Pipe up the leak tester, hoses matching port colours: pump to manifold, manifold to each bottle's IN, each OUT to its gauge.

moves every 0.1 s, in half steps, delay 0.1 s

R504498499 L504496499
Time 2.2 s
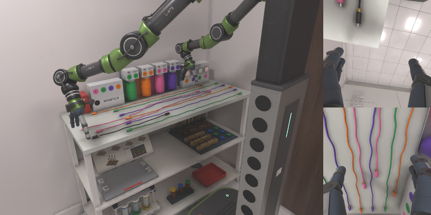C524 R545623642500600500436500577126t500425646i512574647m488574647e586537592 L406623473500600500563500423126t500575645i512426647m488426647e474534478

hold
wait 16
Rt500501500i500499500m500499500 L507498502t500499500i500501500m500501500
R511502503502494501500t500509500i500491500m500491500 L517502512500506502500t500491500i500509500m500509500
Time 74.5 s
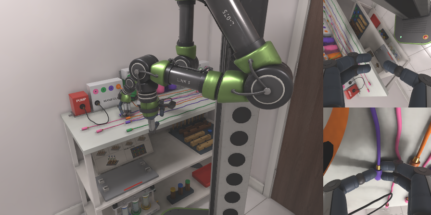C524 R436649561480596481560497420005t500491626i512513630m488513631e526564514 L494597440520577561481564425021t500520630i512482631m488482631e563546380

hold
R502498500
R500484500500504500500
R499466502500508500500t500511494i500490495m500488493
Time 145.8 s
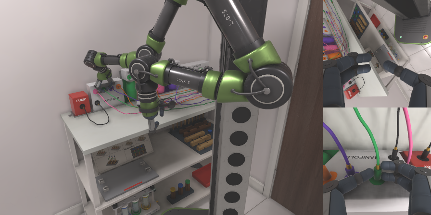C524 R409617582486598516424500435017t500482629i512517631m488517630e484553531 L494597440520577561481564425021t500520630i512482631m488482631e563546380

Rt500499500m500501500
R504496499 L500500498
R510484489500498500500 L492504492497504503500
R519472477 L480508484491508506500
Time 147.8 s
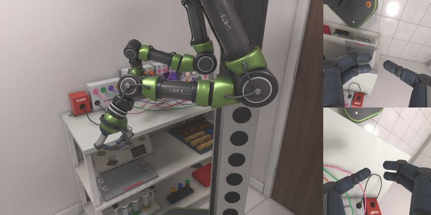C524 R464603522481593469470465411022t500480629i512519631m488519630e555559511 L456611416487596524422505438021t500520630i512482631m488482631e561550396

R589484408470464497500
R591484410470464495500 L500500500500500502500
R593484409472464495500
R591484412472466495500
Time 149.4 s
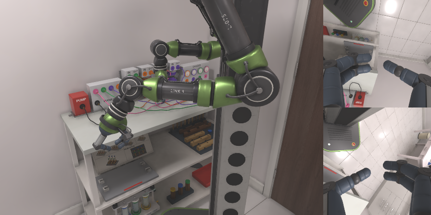C524 R500597487506577436503436423022t500480629i512519631m488519630e581545529 L455611417486596524421503439021t500520630i512482631m488482631e561550396

B493487468
B491482458
B488479449
R503500503 B486475441
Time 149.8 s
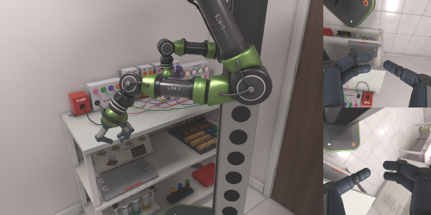C524 R508597498499577436494436423022t500480629i512519631m488519630e593545530 L455611433489596525414504449021t500520630i512482631m488482631e558550400

B485472433
B483470427
B482469423
B481467420
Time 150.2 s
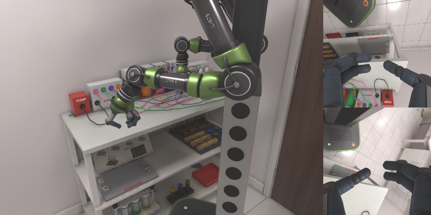C524 R525598515486577438478436426022t500480629i512519631m488519630e615545528 L460611462494596527405503468021t500520630i512482631m488482631e554550409

B481466418
B480466417
B480467419
B481468422
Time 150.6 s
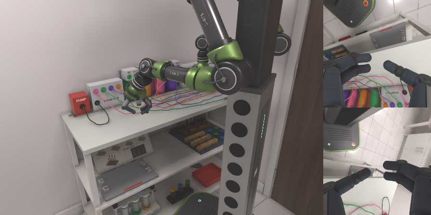C524 R550598530471577443461436434022t500480629i512519631m488519630e640545521 L474611494501596527400503491021t500520630i512482631m488482631e552550420

B483470427
B485473432
B486476440
B488479448
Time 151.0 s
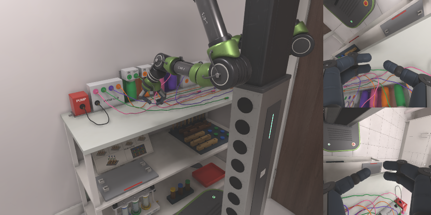C524 R572597537460577450449436443022t500480629i512519631m488519630e659545510 L491611517506596527401503511021t500520630i512482631m488482631e552550428

B491482458
B493486467
B495491478
B498495489
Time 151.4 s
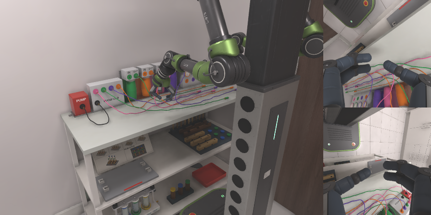C524 R584597539455577454443436448022t500480629i512519631m488519630e667545503 L501611527509596526402503521021t500520630i512482631m488482631e553550433

B500497494
B502496489
B505492478
B507486467
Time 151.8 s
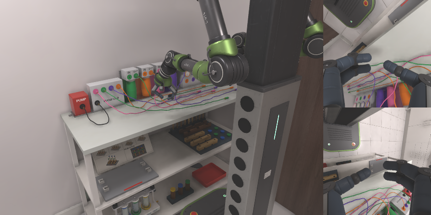C524 R586597540454577456441436450022t500480629i512519631m488519630e669545502 L503611531510596526403503525021t500520630i512482631m488482631e552550436

B509481457
B510478448
B511475439
B512472432
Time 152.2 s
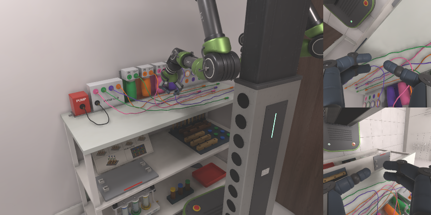C524 R599597548448577463435436460022t500480629i512519631m488519630e675545498 L516611552514596524408503539021t500520630i512482631m488482631e550550450

B513469427
B514468423
B514467419
B515466417
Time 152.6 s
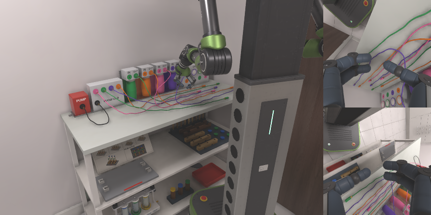C524 R620597556441577476427436475022t500480629i512519631m488519630e683545490 L539611578519596520419503558021t500520630i512482631m488482631e550550471

B515465418
B514466420
B513468422
B513470426
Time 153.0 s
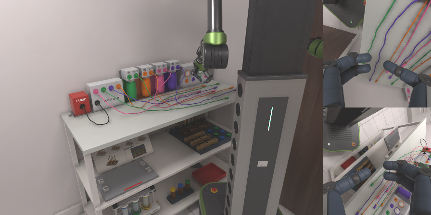C524 R644598559437577490424436493022t500480629i512519631m488519630e689545480 L571611600523596515435503576021t500520630i512482631m488482631e556550493

B512472433
B511475440
B510479448
B508483457
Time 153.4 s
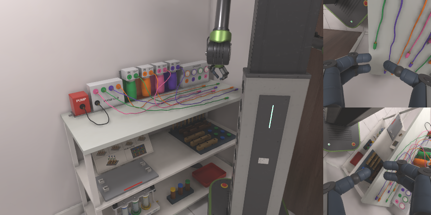C524 R662597557436577502424436507022t500480629i512519631m488519630e692545471 L598611610525596511450503586021t500520630i512482631m488482631e563550508

B506486467
B505490477
B503495488
hold
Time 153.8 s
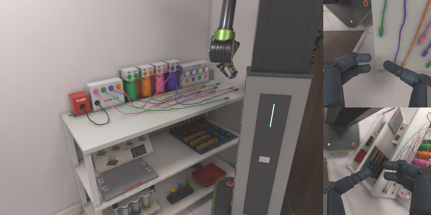C524 R670598555436577507424436512022t500480629i512519631m488519630e693545468 L609611613526596509456503590021t500520630i512482631m488482631e567550514

hold
hold
hold
hold
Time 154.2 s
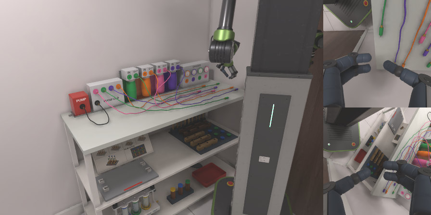C524 R669597555436577507424436512022t500480629i512519631m488519630e693545468 L608611613526596509456503590021t500520630i512482631m488482631e567550514

hold
R502502500 L502502500
R500512500e500512500 L500512500e500512500
R498528500e500528500 L498528500e500528500
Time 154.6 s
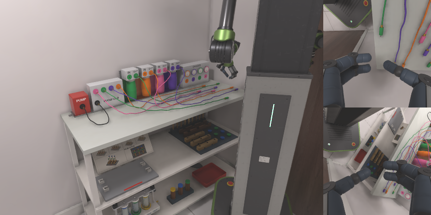C524 R669598555436577507424436512022t500480629i512519631m488519630e693545468 L609612613526596509456503590021t500520630i512482631m488482631e567550514

R498546500e500544500 L498546500e500544500
R500556500e500550500 L500556502e500550500
R500560500e500552500 L500560502e500552502
R500552500e500552500 L500552502e500552500
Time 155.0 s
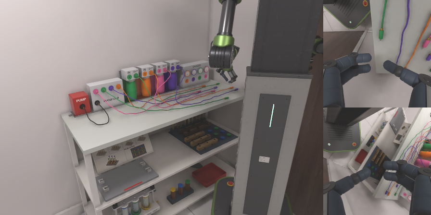C524 R669607555436577507424436512022t500480629i512519631m488519630e693553468 L608621613526596509456503590021t500520630i512482631m488482631e567559514

R500536500e500548500 L500536500e500548498
hold
hold
hold
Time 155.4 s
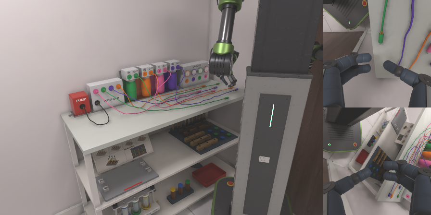C524 R669612555436577507424436512022t500480629i512519631m488519630e694559468 L608625613526596509456503590021t500520630i512482631m488482631e567565514

R500502502 L500502500
hold
hold
R500500500 L496514501
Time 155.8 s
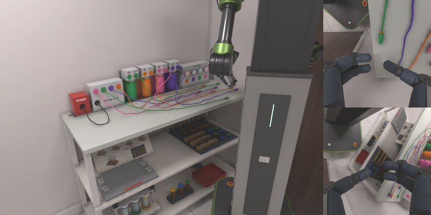C524 R669612556436577507424436512022t500480629i512519631m488519630e693559468 L608625613526596509456503590021t500520630i512482631m488482631e567565514

L490530500500498500500
L486550501500496500500
L484560502500494500500
L488556501
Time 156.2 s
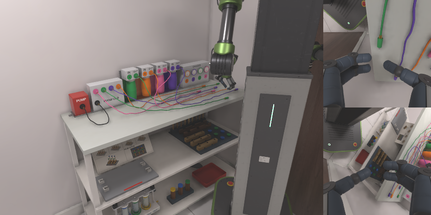C524 R669612555436577507424436512022t500480629i512519631m488519630e693559468 L606633613526596510454504589021t500520630i512482631m488482631e569565513

L494542499
L498524500
hold
hold
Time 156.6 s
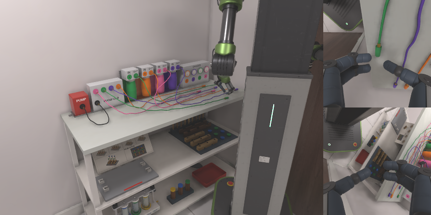C524 R669612555436577507424436512022t500480629i512519631m488519630e693559468 L606638614526596510454503588021t500520630i512482631m488482631e570565514

hold
L500512498
L498526499
L498536499
L498538500
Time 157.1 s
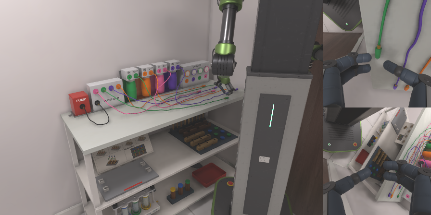C524 R669612555436577507424436512022t500480629i512519631m488519630e693559468 L605641613526596510453503588021t500520630i512482631m488482631e571566514

L498534500
L500530500
L500524500
L500520500
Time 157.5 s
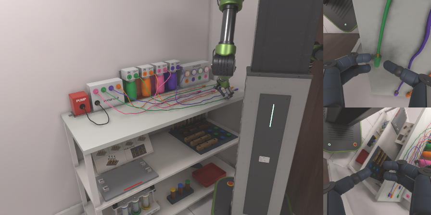C524 R669612555436577507424436512022t500480629i512519631m488519630e693559468 L605647613526596510453503588021t500520630i512482631m488482631e571566515

hold
hold
hold
Lt500495500i500505500m500505500
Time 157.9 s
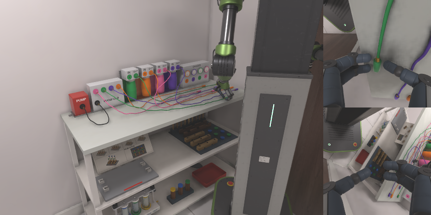C524 R669612555436577507424436512022t500480629i512519631m488519630e693559468 L605649613526596510453503588021t500520630i512482630m488482631e571567516

hold
Lt500495500m500505500
Lt500495500i500505500m500505500
Lt500495500m500505500
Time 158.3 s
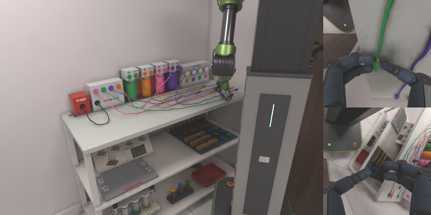C524 R669612555436577507424436512022t500480629i512519631m488519630e693559468 L605649613526596510453503588011t500515629i512487630m488487631e571567516

Lt500501500i500504501m500501500
Lt500497498i500501499m500503498
Lt500491494i500506497m500507496
Lt500484489i500509494m500511493
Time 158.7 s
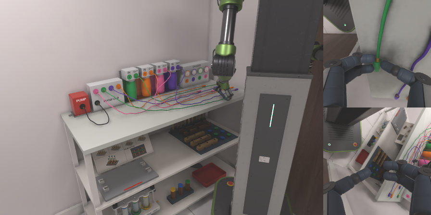C524 R669612555436577507424436512022t500480629i512519631m488519630e693559468 L605649613526596510453503588008t500513629i512489630m488488631e571567516

Lt500484489i500511494m500513493
Li500512493m500513492
Lt500487492
hold
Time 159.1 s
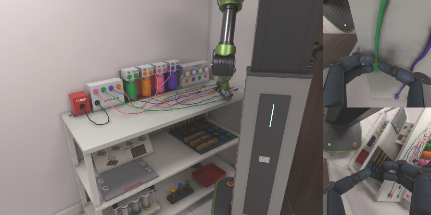C524 R669612555436577507424436512022t500480629i512519631m488519630e693559468 L605649613526596510453503588005t500510626i512488630m488488631e571567516

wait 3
L499492504500496502500
L497476511501494504500
L488454526500486508500
L478434545497478511500
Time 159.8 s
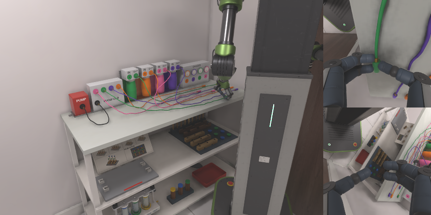C524 R669612555436577507424436512022t500480629i512519631m488519630e693559468 L604645615523597511450502587005t500510626i512488630m488488631e571567516

L463420561493470514500
L447416571489464515500
L430420569487460514500
L416424562484458512500
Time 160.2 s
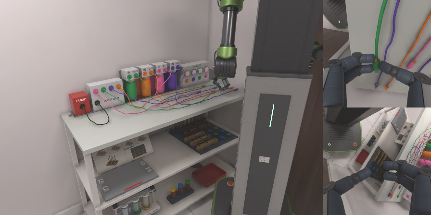C524 R669612555436577507424436512022t500480629i512519631m488519630e693559468 L596631626513599510434502575005t500510626i512488630m488488631e578572525

L402430547485458508500
L388436530487460505500
L379446509490462502500
L374454492492466502500
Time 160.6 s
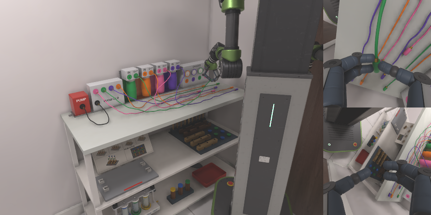C524 R669612556436577507424436512022t500480629i512519631m488519630e693559468 L577620632509600504417505556005t500510626i512488630m488488631e587575535

L373462478494468501500
L372470466496472501500
L373474459500474500500
L375478453502476500500
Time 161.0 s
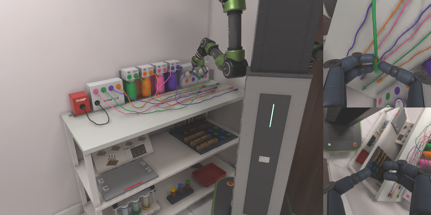C524 R669612556436577507424436512022t500480629i512519631m488519630e693559468 L555614628509600504409507540005t500510626i512488630m488488631e594576539

L376482446502476501500
L377484444502476501500
L377486442502476501500
L377486442504476501500
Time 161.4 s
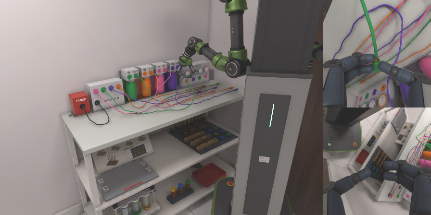C524 R669612556436577507424436512022t500480629i512519631m488519630e693559468 L534610618509599507404507526005t500510626i512488630m488488631e598577545

L377488442505476503500
L377490442507476502500
L377490444507474502500
L377490446507474502500
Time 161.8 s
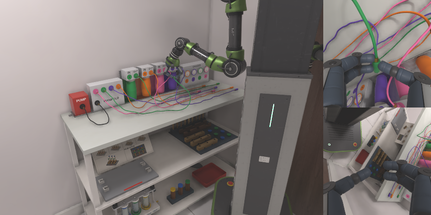C524 R669612556436577507424436512022t500480629i512519631m488519630e693559468 L512608608507599512401506512005t500510626i512488630m488488631e594578554

L376488448505472505500
L376490450505470505500
L375488454505468505500
L375488461505466505500
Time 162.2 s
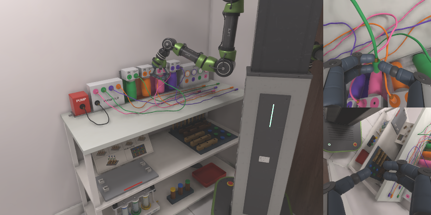C524 R669612556436577507424436512022t500480629i512519631m488519630e693559468 L490607600503598517400504494005t500510626i512488630m488488631e581578561

L373488468503462505500
L371488476503460505500
L377490487503460505500
L388492499501462506500
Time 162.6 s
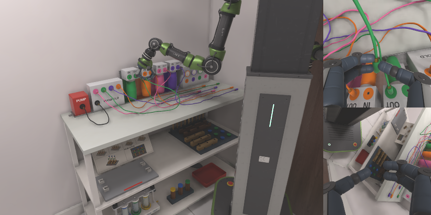C524 R669612556436577507424436512022t500480629i512519631m488519630e693559468 L467605595496598520404502471005t500510626i512488630m488488631e564575565

L412496509501468506500
L438498517501476506500
L465500517501486504500
hold
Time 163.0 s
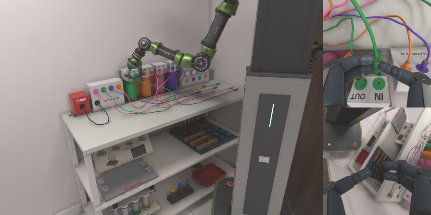C524 R669612556436577507424436512022t500480629i512519631m488519630e693559468 L453605597491598520410501456005t500510626i512488630m488488631e554572569

hold
hold
hold
hold
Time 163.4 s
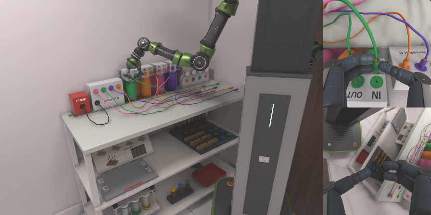C524 R669612556436577507424436512022t500480629i512519631m488519630e693559468 L453605598490598519411500455005t500510626i512488630m488488631e553572569

hold
L504498499
hold
hold
L497498511500498500500
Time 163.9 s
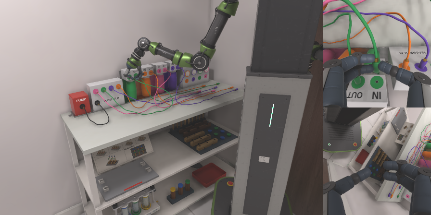C524 R669612556436577507424436512022t500480629i512519631m488519630e693559468 L453605598490598519411500455005t500510626i512488630m488488631e554572569

L489498523
L483498533
L481498533
L484498529
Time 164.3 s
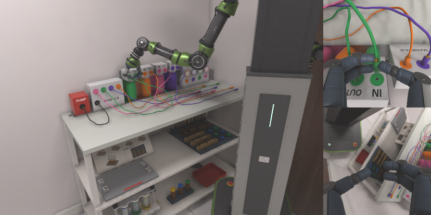C524 R669612556436577507424436512022t500480629i512519631m488519630e693559468 L450605603490598519411500454005t500510626i512488630m488488631e551570571

L489498521
L491498515
L491498515
L490498517
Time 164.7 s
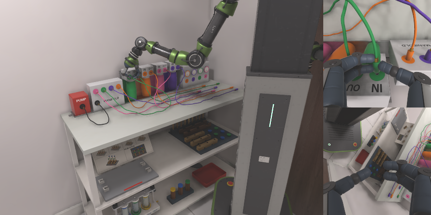C524 R669612556436577507424436512022t500480629i512519631m488519630e693559468 L448605606490598519411500455005t500510626i512488630m488488631e548569573

L487498522
L482496529
L480496534
L481498531
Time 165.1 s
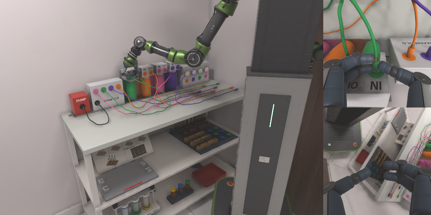C524 R669612555436577507424436512022t500480629i512519631m488519630e694559468 L446605608491598519411500454005t500510626i512488630m488487631e545567575

hold
L495498512
L502498500
L507498494
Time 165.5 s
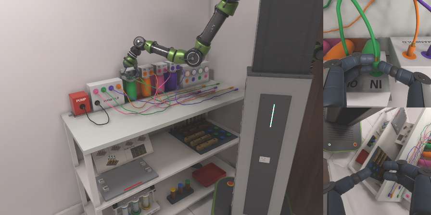C524 R669612555436577507424436512022t500480629i512519631m488519630e693559468 L446605608490598520411500455005t500510626i512488631m488487631e546567575

L510498491
L510498491
L509498494
hold
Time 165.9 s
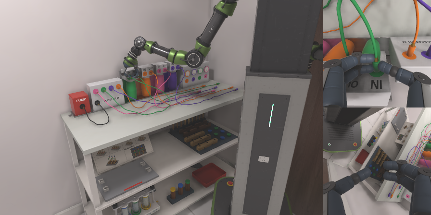C524 R669612556436577507424436512022t500480629i512519631m488519630e693559468 L447605608490598520411500455005t500510626i512488631m488487631e547568574

hold
hold
hold
Lt500493496i500508495m500509495
Lt500502501i500500498m500501498
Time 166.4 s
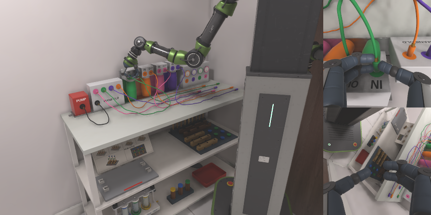C524 R669612556436577507424436512022t500480629i512519631m488519630e693559468 L447605608490598520411500454005t500510626i512488631m488487631e547568574

Lt500509503i500494500m500495500
Lt500510503i500493500m500493500
Lt500510503
Lt500504501i500497500m500497500
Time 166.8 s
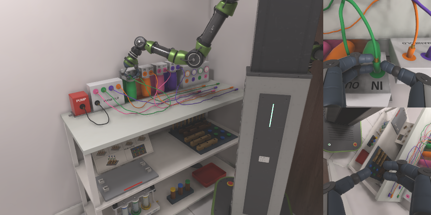C524 R669612555436577507424436512022t500480629i512519631m488519630e693559468 L447605607490598519411500454018t500518629i512483631m488483631e547568574

hold
L502496500t500499500m500499500
L511484495
L523468494500504500500
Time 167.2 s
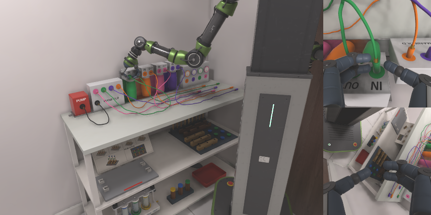C524 R669612556436577507424436512022t500480629i512519631m488519630e693559468 L447605607490598519411500455022t500520630i512481630m488482631e547568574

L547456497502514500500
L571454505502522500500
L599462517501532498500
L618470527501540498500
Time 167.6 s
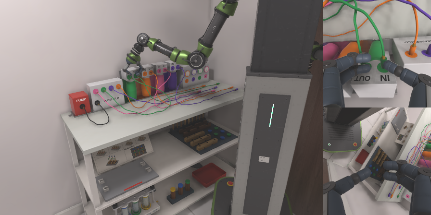C524 R669612556436577507424436512022t500480629i512519631m488519630e693559468 L456598607492597521407501462022t500520630i512481630m488481631e554572572

L628480534501544498500
L631488540503544497500
L630494544503544495500
L630500544503544495500
